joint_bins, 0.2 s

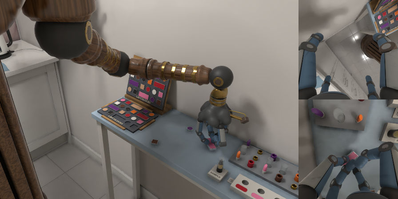R joints -23 58 98 113 122 96 -38, 482 -545 30, 0 0 -100, -60 80 -1, 7, tips 0 -9 178, 34 0 132, 0 18 178, 17 0 149. L joints 54 99 -87 110 -80 90 -34, 643 257 329, 0 0 -100, 0 -100 0, 195, tips 0 110 179, 110 0 179, 0 -110 179, -110 0 179. Torso joints 416. Base. Camera -353 -693 709, 76 39 -52, 46 -89 0

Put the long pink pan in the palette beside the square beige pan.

123 129 126 134 126 132 126 0 128 128 128 128 128 128 128 128 128 128 128 128 128 128 128 128 128 128 128 255 128 128 128 128 128 128 128 128 128 128 128 128 127 128 128 128
